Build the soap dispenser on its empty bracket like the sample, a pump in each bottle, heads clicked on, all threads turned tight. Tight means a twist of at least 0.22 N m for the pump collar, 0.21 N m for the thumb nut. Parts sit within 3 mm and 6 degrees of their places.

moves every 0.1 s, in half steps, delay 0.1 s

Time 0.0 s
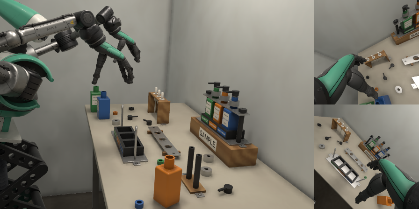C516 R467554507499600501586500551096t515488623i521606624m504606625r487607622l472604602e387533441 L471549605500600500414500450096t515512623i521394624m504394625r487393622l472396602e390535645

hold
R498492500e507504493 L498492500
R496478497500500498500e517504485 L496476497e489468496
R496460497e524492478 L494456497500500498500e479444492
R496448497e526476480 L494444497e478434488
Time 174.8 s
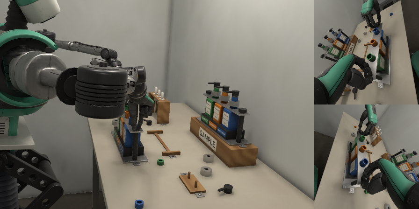C516 R489591500499600501522499598020t515529624i524563625m506565626r490542556l478542551e479536392 L472590565500600500424499565019t518470624i524436626m506435625r490459558l479460553e376535609

R504498498 L498500499500552500500t496482494m500509496l500499499
R504498498498500499500 L500498500500552500500t497480493m500510496r500499499
L500498500500554500500t497478492i498513496r500498499e542502494
Rt501520493e502496501 L500498500500554500500t497477491i498514495m500511496
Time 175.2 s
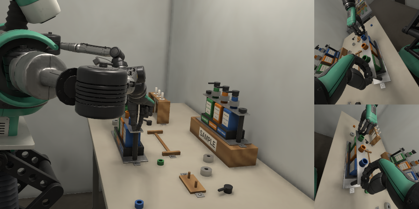C516 R490591500500600501523499597020t516529624i524563625m507566626r490543556l478542551e479536392 L472590565500600500454500589019t518471624i524436625m506435625r490459556l478459551e382538609

L500498500500554500500t496474490i498515494m500512495
L500498500500554500500t495472489i498516494m500512495
L498498499502554501500
L498498499502554501500t493473489
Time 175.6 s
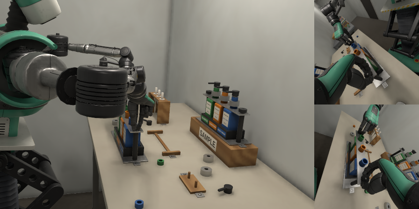C516 R490591500500600501523499597020t516529624i525563625m507566626r490543556l478542551e479536392 L472590565500600500496500600018t520470624i524436625m505436624r490457556l478458551e394539606

Rt501519494 L498498499500554500500t492474490i498515495m501510496
L498498499500550500500t491475490
L500498500502542501500t489476490i498514495m501509496e538494482
L500498500502528501500t488477491m500508497
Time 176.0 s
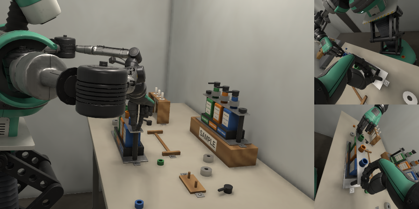C516 R490591500500600501523499597020t516529624i525563625m507565626r490543556l478542551e479536392 L472590565500600500528500596018t521470624i524436625m506437624r490457556l478458551e401539603

Lt487478492i498513496
L498498499500504500500t487479492
Li499513496
Rt501517495i498492497m499490496 Lm501508497
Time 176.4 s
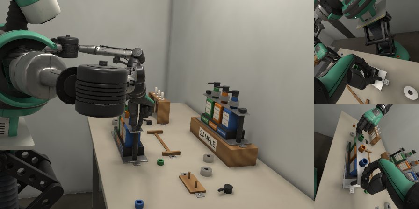C516 R490591500500600501523499597020t516529624i524563625m507565626r490543556l478542551e479536392 L472590565500600500539500592019t520471624i523436625m505436625r490457556l478458551e404539601

Rt501507498i499496499m500496498 L501498498500516500500i499512496
Rt500499500i500501500m500501500 L501498498500534500500
R504500498t500499500m500501500 L501498498500542500500t488481493i498510497m501507497
Rt500498500i500502500m500501500 L502498497500544500500m501508497
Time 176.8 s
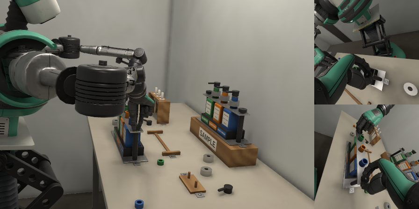C516 R490591500500600500523500597023t516527624i525564625m507567626r490543556l478542551e479536392 L471590566500600500552500585018t520470624i524438625m505435625r490457556l478458551e406539600

R501500498500482500500t500498500i500502500m500502500 L502498497500532500500
R501500498500460500500t499496500i500505500m500504500r500500501 L505498496500516500500i499506498m501510496
R501502498497436501500t499493500i500508500m500506500r500498503l500498504 Lt487483493
R501502498497418501500t499495500i499506500r500498506l500499503
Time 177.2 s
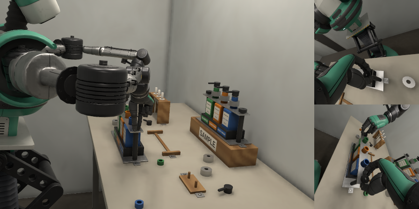C516 R490591500500600500503500600030t516524624i525568625m507570626r490543557l478542551e479536392 L471591566500600500566500575016t520468624i524441624m507435625r490457556l478458551e410539598

R501500498500406500500m499503500r500500504l501498506 Lt488485494i499504499
R501500498502396501500r500500503l501499504
R501500498499390502500r500500502l501499504e547502578
R500500500499388502500r500500502l500500502 Le504492498
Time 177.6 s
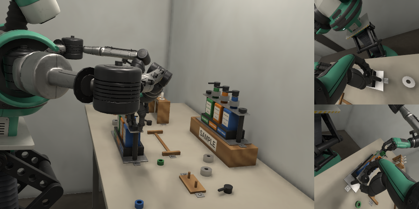C516 R490591500500600500438500578038t515520624i524573625m506573626r490541562l479539557e486537401 L471591566499600500566500575016t520468623i524440625m507435625r490457556l478458551e410539598

R503500499500388500500r500500502l500500502
R501500498500388500500r500500502 Li499503499m500509497
R501502498498388499500e527498596
R502502497498388499500r500499501
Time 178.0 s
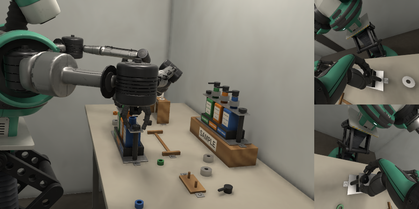C516 R490590500500600501400500508038t515520624i524573625m506574626r490541565l479539559e494537419 L471591566499600500566500575016t520468623i524440625m507434625r490457556l478458551e410538598

R504502498498398499500t500505500i500495500m500494500r500499501
R502502497497420498500t500510500e506490556 L505498492
R502500497497448498500t500510500i500495500m500494499e502476537
R502500497498476499500t500501500i500495500m500494499
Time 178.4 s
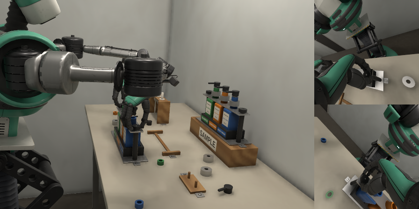C516 R490591500500600500417500445029t515525625i524569625m506569626r490540566l479539560e497536435 L471591566499600500566500575016t520468623i524440625m507434625r490457556l478458551e410538598

R502500497t500501500i500499500m500499500e500488504
Rt500509498i500496499m500496499r500500499l500500499e500490504 Lt487485494i500505498m499510496
R501500498500508500500t501521494i499492497m500492497r500500497l500500497
R501500498500524500500t501520494m500493497l501500497
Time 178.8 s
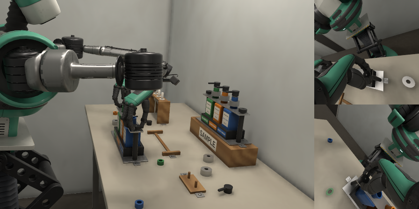C516 R490591500500600500420500440023t516526625i524565625m506565625r490540565l479539559e497533437 L471591566499600500566500575016t520468623i524440624m507434625r490457556l478458551e410538598

R499500497500540500500t501520494i499493498m500492497r500500497 Lt487483493i499504499m500511495
R499500497501550498500t502523492i498491498m499490496r500500497l501501497 Lt487482492m500512495
R499500497500556500500t503527490i498490497m499488495 Lt487481492
R499500497502558501500t504530488i498488496m499486494r500500497
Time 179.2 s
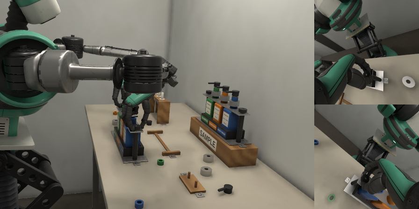C516 R490591500500600500406500466021t515528624i523564625m506565625r490540561l479540555e497534433 L471591566499600500566500575015t520468623i524440624m507434625r490457556l478458551e410538598

R498498499502558501500t505533486i498486495m500485493r500501497l500500498
R498498499501558498500t505534485m500484493l500500498
R498498499500556500500r500501498l500500498 Lt487483493m499511496
R498498499502556501500t506533486r500501498l500501498
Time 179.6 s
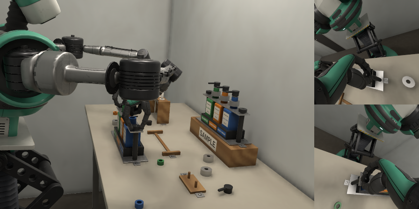C516 R490591500500600499400500507020t514529624i524563625m507565625r490541558l479540553e495536424 L471591566499600500566500575015t520468623i524440625m508434625r490457556l478458551e410538598

R500498500502558501500t507530487i498489496m498485493e485496450
R500498500501558498500t507527489i498490496m498487494r499501499 Lt487484494i499503499
R499498502501558498500t507524491i498492497m498488495r499501499l500501499 Lm499510496
R500498500503558499500t508524492i498493498 Lt488485494
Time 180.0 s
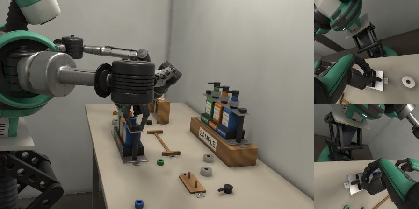C516 R490591500500600499411500546020t512528624i524562624m506565625r490542556l478541551e492536414 L471591566499600500566500575016t520468623i524440625m507434625r490457556l478458551e410538598

R502498501503558499500t509527490i498492497r500501499
R502498501502558501500t510528489m500486494e475494453
R502498501502558501500 Lt487483493i499504498m500511495
R503498502501558498500t512531488i498490497m499484493
